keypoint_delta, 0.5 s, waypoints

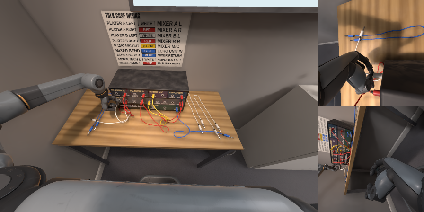R 147 704 -42, -95 -20 24, 12 48 87, 13, tips 17 26 108, 26 67 109, 6 44 75, -13 41 67. L -269 542 431, 58 74 33, 59 -67 45, 0, tips 15 -37 108, 24 -51 109, 6 -45 64, -14 -43 57. Base. Head 2 52. Camera 1441, 0 79 62, 100 0 0

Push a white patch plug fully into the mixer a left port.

R500500501500500500500500500t500499501i500500500m500500500r500500499 L501499512499498502499498502t504489494i499513492m500500500r500500500 B500500501 E499500
